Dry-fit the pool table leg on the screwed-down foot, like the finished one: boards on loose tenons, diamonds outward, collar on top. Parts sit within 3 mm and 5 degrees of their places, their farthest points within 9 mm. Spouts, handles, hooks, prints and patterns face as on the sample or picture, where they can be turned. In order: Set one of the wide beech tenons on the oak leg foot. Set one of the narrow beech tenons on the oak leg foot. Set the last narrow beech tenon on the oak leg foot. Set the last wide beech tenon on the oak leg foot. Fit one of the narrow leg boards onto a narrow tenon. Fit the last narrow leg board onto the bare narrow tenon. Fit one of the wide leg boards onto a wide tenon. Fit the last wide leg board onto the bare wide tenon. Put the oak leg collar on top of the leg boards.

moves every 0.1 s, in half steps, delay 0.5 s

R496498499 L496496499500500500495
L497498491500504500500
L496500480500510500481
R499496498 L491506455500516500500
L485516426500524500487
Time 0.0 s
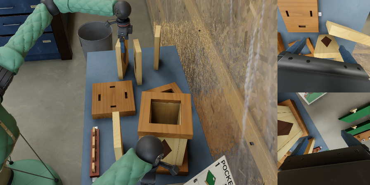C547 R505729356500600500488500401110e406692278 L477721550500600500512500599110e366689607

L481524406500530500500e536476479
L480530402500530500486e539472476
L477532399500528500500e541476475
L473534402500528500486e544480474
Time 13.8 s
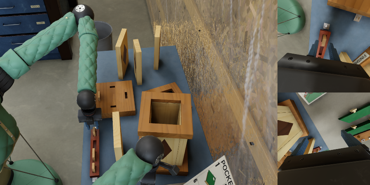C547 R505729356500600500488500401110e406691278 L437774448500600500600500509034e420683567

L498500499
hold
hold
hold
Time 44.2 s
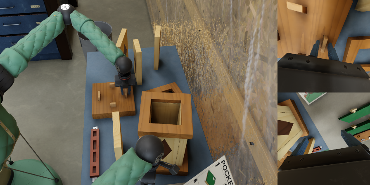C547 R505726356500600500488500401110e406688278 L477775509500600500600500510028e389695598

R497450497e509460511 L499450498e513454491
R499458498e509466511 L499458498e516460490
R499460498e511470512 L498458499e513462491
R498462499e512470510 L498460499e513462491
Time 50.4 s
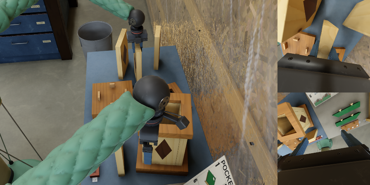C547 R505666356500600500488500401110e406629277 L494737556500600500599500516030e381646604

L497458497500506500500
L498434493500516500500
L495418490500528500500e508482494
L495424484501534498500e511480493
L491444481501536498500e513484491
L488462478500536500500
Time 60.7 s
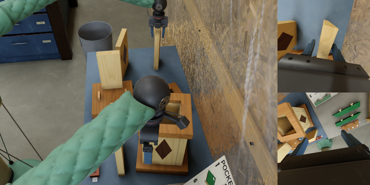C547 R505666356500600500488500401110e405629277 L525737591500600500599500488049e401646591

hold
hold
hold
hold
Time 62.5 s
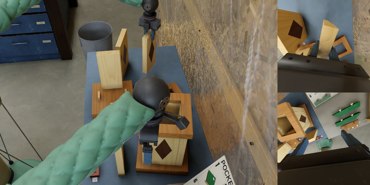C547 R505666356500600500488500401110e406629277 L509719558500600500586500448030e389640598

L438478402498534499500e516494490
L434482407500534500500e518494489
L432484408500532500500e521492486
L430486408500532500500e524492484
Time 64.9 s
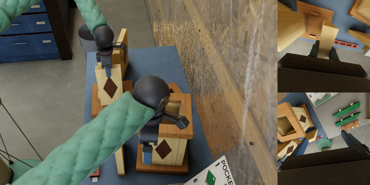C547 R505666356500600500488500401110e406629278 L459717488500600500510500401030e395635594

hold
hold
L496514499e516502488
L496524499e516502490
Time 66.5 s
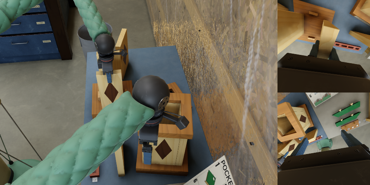C547 R505666356500600500488500401110e406629278 L460727488500600500510500400030e397638593

hold
hold
hold
hold
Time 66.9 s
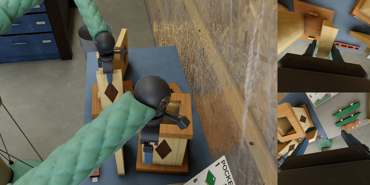C547 R505666356500600500488500401110e406629278 L460725488500600500510500400048e396638593

L498478499
L496456499500498500500e507486492
L497434495500494500500e504474493
L499424491500488500500e504472493
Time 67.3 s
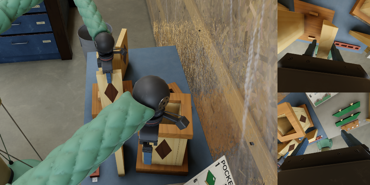C547 R505666356500600500488500401110e406629278 L459725488500600500510500400048e396638593

L501436477500476500500
L503458461500466500500
L509480444500464500500
L510496434502464501500
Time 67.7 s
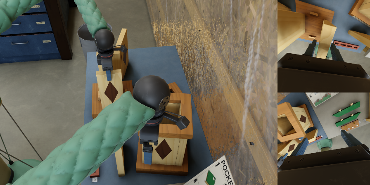C547 R505666356500600500488500401110e406629278 L460717488500600500512500401048e395635594

L510504428502462501500e569478437
L510508426500462500503e568480435
L508508425498462499500e567488431
L508510425498462499500e565492432
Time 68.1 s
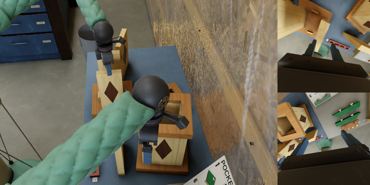C547 R505666356500600500488500401110e406629278 L461708481500600500533500406048e400630589

L510510426501462498500
L510508426501462498500
L510510428500464500500
L510510428500462500500e554494426
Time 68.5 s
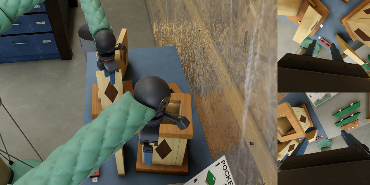C547 R505666356500600500488500401110e406629278 L463710467499600500556501417048e409626580

L510508428500462500503
L510506426498464499500
L510508426498464499500
L510510428501462498500e545500420
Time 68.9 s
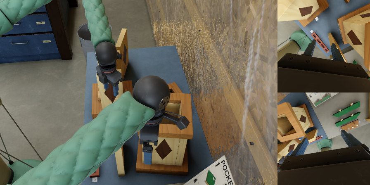C547 R505666356500600500488500401110e406629278 L466713451500600500577500436051e421624567

L510510428501462498500e544502417
L511508430500464500500e538504422
L508512440500464500500
L506514447498466499500
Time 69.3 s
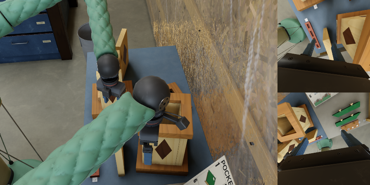C547 R505666356500600500488500401110e406629278 L468715435499600500591500460054e431622553

L504516466498472499500
L501518482500478500500
L500514492501484498500
L498508499499490498500
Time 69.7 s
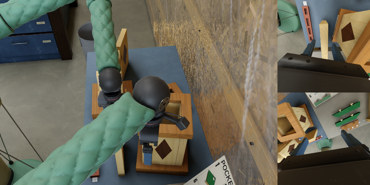C547 R505666355500600500488500401110e406629278 L471718420499600501599501487054e439621537

L498502501
hold
L498498501500500500500
L498498501
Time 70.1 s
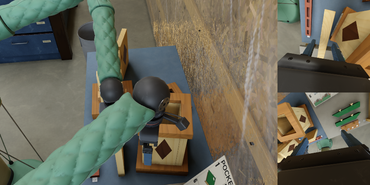C547 R505666355500600500488500401110e406629278 L472722412500600501600500508054e443623528

hold
hold
L499496504
L498496506
hold
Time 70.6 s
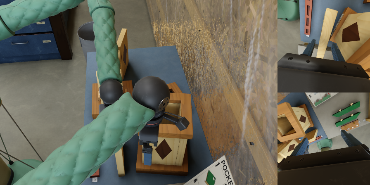C547 R505666355500600500488500401110e406629278 L472723412500600500599500510054e443623528

hold
hold
L498512501
L498528501e511522485
L498544501e513530483
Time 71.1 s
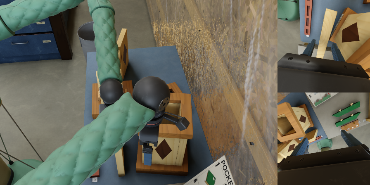C547 R505666355500600500488500401110e406629278 L472723413500600500599500510054e443623528

L498552501e515540486
L497546503e513536483
L498530501500500500460
L496514501500500500460
L498506501500500500460
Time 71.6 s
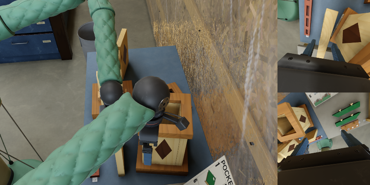C547 R505666355500600500488500401110e406629278 L472726413500600500599500510054e443625527

L498500501500500500467
hold
hold
hold
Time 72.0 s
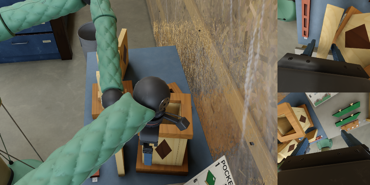C547 R505666355500600500488500401110e406629278 L472736413500600500599500510054e445629526

hold
hold
L497482503500498500500
L493464508500496500500
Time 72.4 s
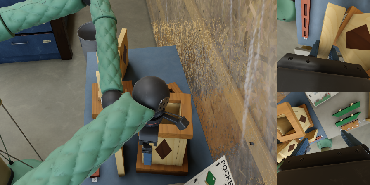C547 R505666355500600500488500401110e406629278 L472737413500600500599500510030e445630525

L477444527498492499500
L456432549498490499500e474472553
L441440570500490500500e466470565
L434456578500494500500e461480572
L433468582500496500500e459496580
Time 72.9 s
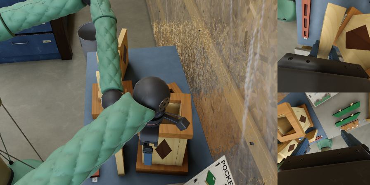C547 R505666355500600500488500401110e406629278 L472735413500600501599500511030e445630526

L434470585500496500500e453498584
L438472581500496500500e451496577
L436468585e442496581
L438466586e436502585
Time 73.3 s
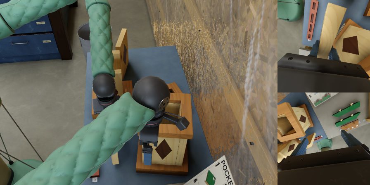C547 R505666355500600500488500401110e405629277 L463724424500600500598500518030e439622537

L443466589e429506587
L451468592500502500500e425514588
L456470597e416522589
L465472600500504500500e408528589
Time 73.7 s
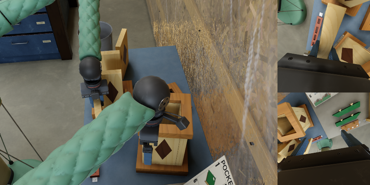C547 R505666356500600500488500401110e406629278 L449719442500600500598500520030e428620556

L475476603500506500500e402538587
L489482605500506500500e402546581
L498486604500506500500e408562570
L507494600500508500500e411570565
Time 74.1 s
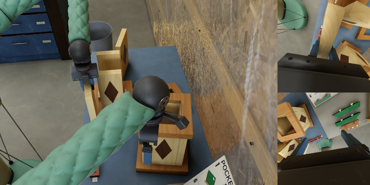C547 R505666356500600500488500401110e406629278 L438713462500600500598500520030e411620576

L513504594500508500500
L515512576500506500500
L515518555
L508520530500502500500
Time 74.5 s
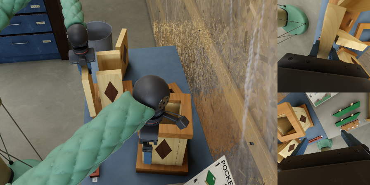C547 R505666356500600500488500401110e406629278 L434710484500600501599500516030e389628596

L502516513
L499506504
hold
hold
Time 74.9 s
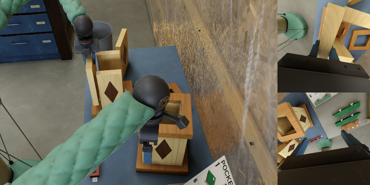C547 R505666356500600500488500401110e406629278 L437712503500600501599500511030e371641608

hold
hold
L497492497
L497492495
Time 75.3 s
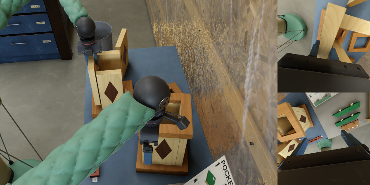C547 R505666356500600500488500401110e406629278 L437716506500600501599500510030e367644610

hold
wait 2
L501498498
L505502497
hold
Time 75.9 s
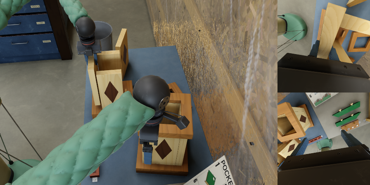C547 R505666356500600500488500401110e406629278 L437716506500600501600500510030e368644609

hold
hold
L496494499
hold
hold
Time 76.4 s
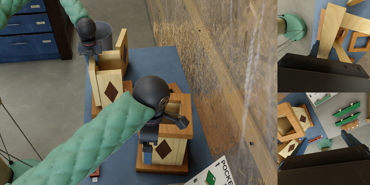C547 R505666356500600500488500401110e406629278 L438718505500600500599500510030e368644609

L498494499
L498502499
L498508499
L496508499
L496506499
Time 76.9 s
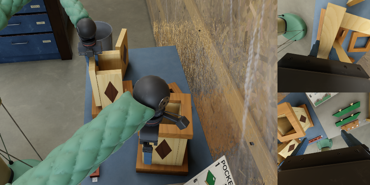C547 R505666356500600500488500401110e406629278 L438718506500600501600500510030e368644609

L496506499
hold
hold
L498514499
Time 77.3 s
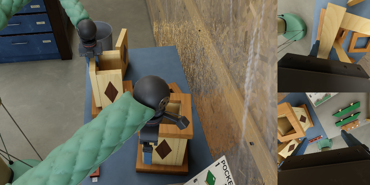C547 R505666356500600500488500401110e406629278 L439720506500600500600500510030e369645609

L496524499
L496532499
L497536497e521514492
L496534499e519512493
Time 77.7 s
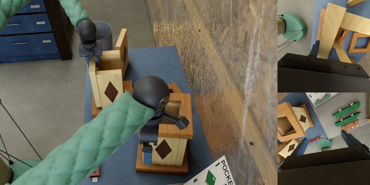C547 R505666356500600500488500401110e406629278 L438720506500600500600500510030e369645609

L496530499
hold
L496514499
L498500499
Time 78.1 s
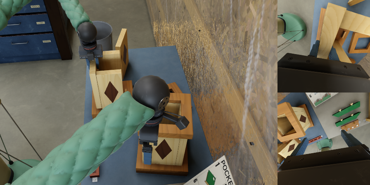C547 R505666356500600500488500401110e406629278 L438724506500600501600500510030e369645609

L498492499500500500518
L496488499
hold
hold
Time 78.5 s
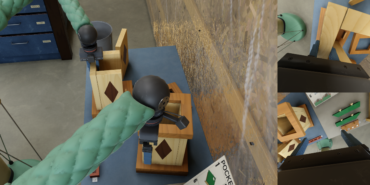C547 R505666356500600500488500401110e406629278 L438726506500600501600500510030e370647609

hold
hold
hold
hold
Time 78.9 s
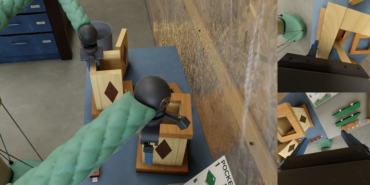C547 R505666356500600500488500401110e406629278 L439726506500600500600500510046e370647609

hold
L499478498
L498456499
L499428502500502500500
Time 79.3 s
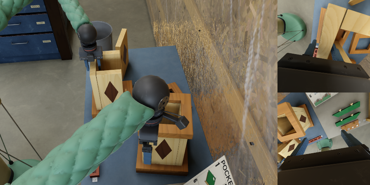C547 R505666356500600500488500401110e406629278 L438725506500600500600500510048e369647609

L504412514500504500500
L520430546500508500500
L532462579502510501500
L539488598500510500500
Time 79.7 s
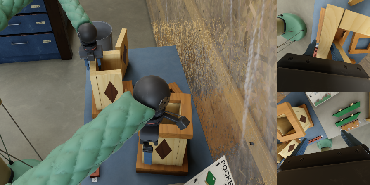C547 R505666356500600500488500401110e406629278 L439723506500600501600500510048e369647609

L541500598500508500503
L542506601500508500500
L542508596500510500505
L542512596502510499500
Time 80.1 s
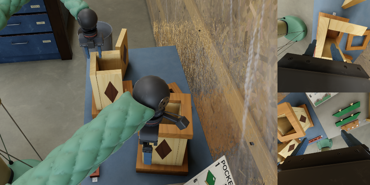C547 R505666356500600500488500401110e406629278 L442708513500600500600500506048e364646611

L542516594502510499500
L542522596500508500500
L540522594500508500500
L539522591501508498500
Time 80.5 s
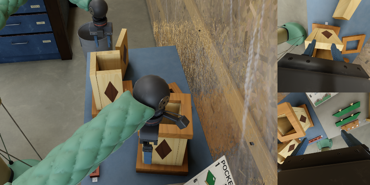C547 R505666356500600500488500401110e406629278 L451709535499600500600501499053e354651614

L537520584501508498500
L531522570502508499500
Re510504514 L522524551502508499500e525490495
L512524529502506499500
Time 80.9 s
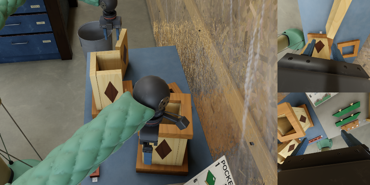C547 R505666356500600500488500401110e406629278 L462714559499600499600501491053e349654616

L507518517501504498500
L499510504
hold
hold
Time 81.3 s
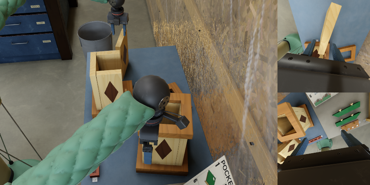C547 R505666356500600500488500401110e406629278 L468719573499600500599501486053e349655616

L498496499
L498498499
L499510498
L499524498
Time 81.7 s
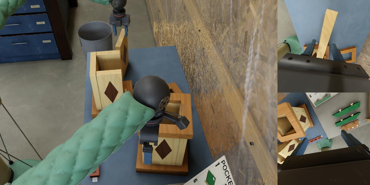C547 R505666356500600500488500401110e406629278 L470723576500600500599500483053e349655616

L498542499
L496552499
L496542499500502500500
L497528497500502500460
L497514497500500500460
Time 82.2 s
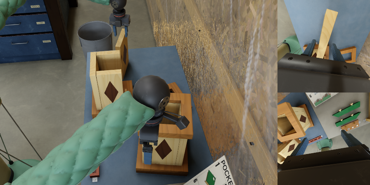C547 R505666356500600500488500401110e406629278 L470724576500600500599500483053e350655615

L497504497500500500460
L498498499500500500470
hold
hold
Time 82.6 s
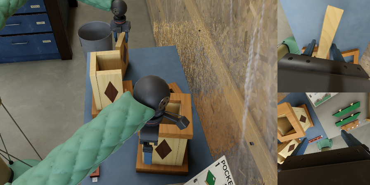C547 R505666356500600500488500401110e406629278 L470735577500600500598500482053e351655615

hold
hold
L497480497500498500500
L500460494500496500500
L513432477501490498500
